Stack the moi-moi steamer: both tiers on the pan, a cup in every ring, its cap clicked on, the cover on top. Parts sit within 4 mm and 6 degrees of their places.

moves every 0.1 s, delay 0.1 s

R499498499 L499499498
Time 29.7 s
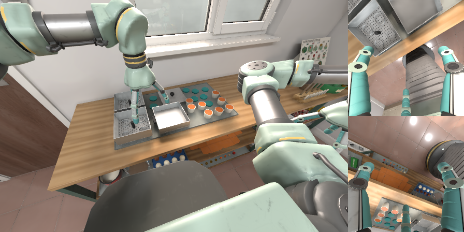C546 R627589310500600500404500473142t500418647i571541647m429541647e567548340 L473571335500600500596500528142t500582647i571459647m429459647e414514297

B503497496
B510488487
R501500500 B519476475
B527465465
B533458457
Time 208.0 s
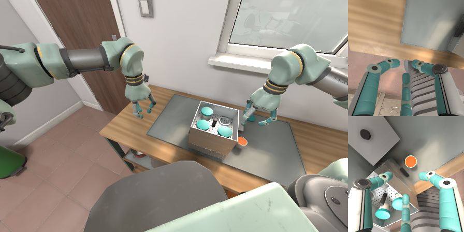C546 R586595333500600501493501400065t500459647i535520646m465520647e635550284 L465591345500600499595500530031t500523646i521488647m480488646e410527301

R508556494
R502560498500502499500
R500555499
R499544498
R499527498
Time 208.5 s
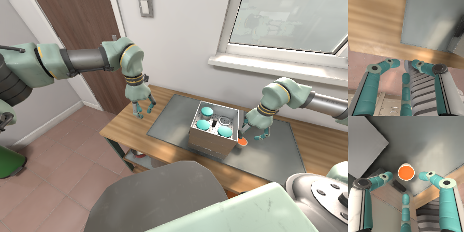C546 R588619331501600500489500401065t500459647i535520646m465520647e636552280 L465591345500600499595500530031t500523646i521488647m480488646e410527301

R499513498
hold
R500500499
hold
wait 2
R499508499
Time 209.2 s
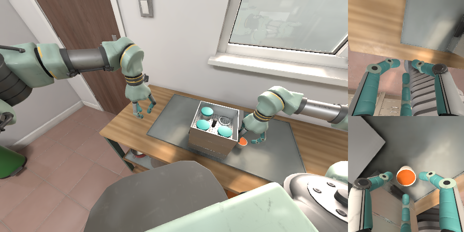C546 R588623331501600500489500401065t500459647i535520646m465520647e636552281 L465591345500600499595500530031t500523646i521488647m480488646e410527301

R499518499500500501500
R499523499
R500520499t500504500i497498500m504498500
R500512499t500508500i494497500m506497500
R499506499t500504499i495497499m506497499
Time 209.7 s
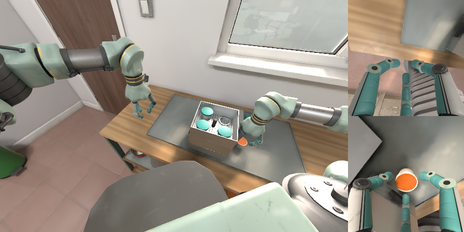C546 R588630331500600500489500401062t500461647i534519646m467519647e635554282 L465591345500600499595500530031t500523646i521488647m480488646e410527301

Rt500502500i498499500m502499500
Rt500505500i496498500m504498500
Rt500504501
Rt500504500m504498500
Rt500503499i496498499m505497499
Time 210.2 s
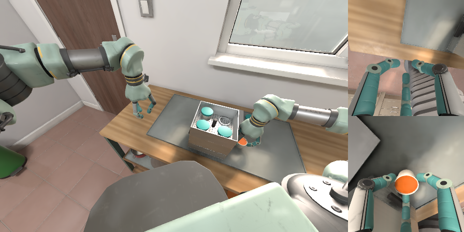C546 R588632331500600500489500401050t500468647i529517647m471517647e635554282 L465591345500600499595500530031t500523646i521488647m480488646e410527301

Rt500508497i489494496m511493496
R500491499t500513495i483490493m517490493
R500478499
R500461499
R499446498
R499436498
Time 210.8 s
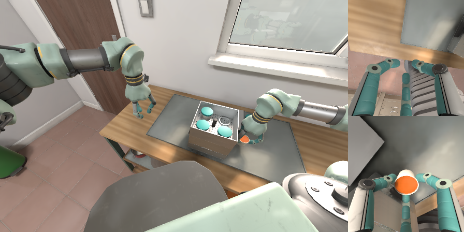C546 R588621331500600500489500401048t500469646i528516646m472516646e636552280 L465591345500600499595500530031t500523646i521488647m480488646e410527301

R499432499
R499432499
R498434499499501500500
R496443500499505500500
R493457502499512500500
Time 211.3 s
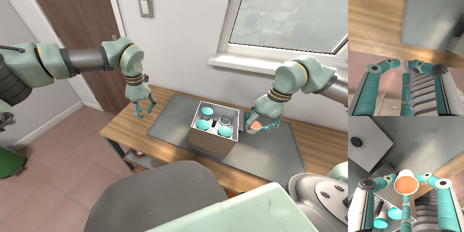C546 R588594332499600500487500401048t500469646i528516646m472516646e635550282 L465591345500600499595500530031t500523646i521488647m480488646e410527301

R490472505500518500500
R487481507500522499500
R484487509500522499500
R482491510500522500500
R481494511500522500500e487501524 Le502502501
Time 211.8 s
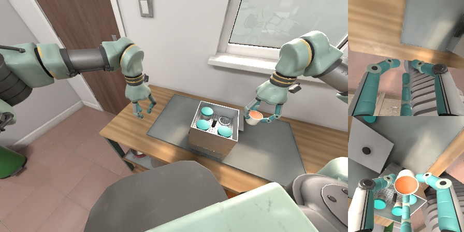C546 R582585335500600500459500409048t500469646i528516646m472516646e631551291 L465591345500600499595500530031t500523646i521488647m480488646e410527301

R481496511500523500500
R480497511500522500500
R480497511500522500500
R480497511500522500500
R481497511500522500500e486498520 Le502500501
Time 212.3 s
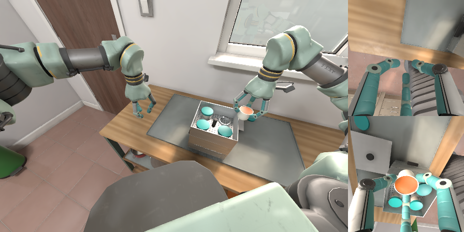C546 R574584340500600500431500427048t500469646i528516646m472516646e626551301 L466590345500600499595500530031t500523646i521488647m480488646e410526301

R481498511500522500500e486497519
R481497511500522500500e486495518
R480497511501522500500e484495519
R480497511501522500500e484497519
R483498509500518500500e487497515
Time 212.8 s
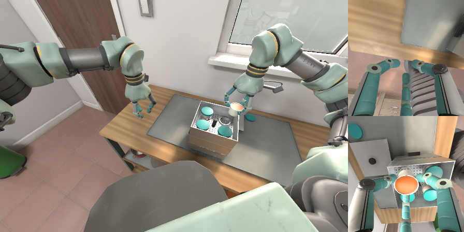C546 R566584346500600500412500453048t500469646i528516646m472516646e620549308 L466591345500600499595500530031t500523646i521488647m480488646e411526301

R490500505i484492494e491499510
R496501501500504500500e496502505
R499500499e498502502
hold
hold
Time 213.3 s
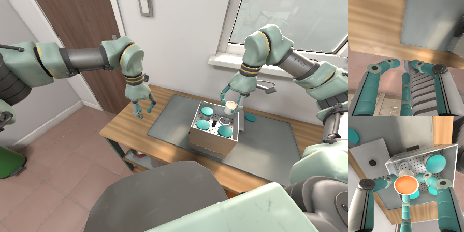C546 R564584347500600500408500462048t500469646i528516646m472516646e618550310 L466591345500600499595500530031t500523646i521488647m480488646e411526301

hold
hold
R500511499
R501525499
R501537498
R500539498
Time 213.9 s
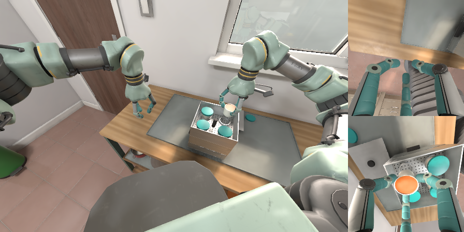C546 R564591347500600500408500462048t500469646i528516646m472516646e619553309 L466591345500600499595500530031t500523646i521488647m480488646e411526301

R499533498
R499525498t500509497i488493496m512492495
R499514499t500503499i496498499m504497499
R500506499t500499500i501500500m499500500
R500501499t500498500i502501500m498501500
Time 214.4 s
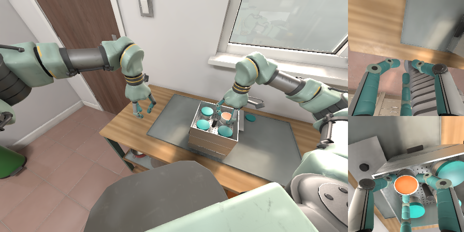C546 R564602347500600500408500462050t500468646i529517646m471516646e620558308 L466591345500600499595500530031t500523646i521488647m480488646e411526301

Rt500497500i503502500m498502500
Rt500496500i503502500m497502500
Rt500495500i504502500m496502500
Ri502501500
Rm498501500
R499490499
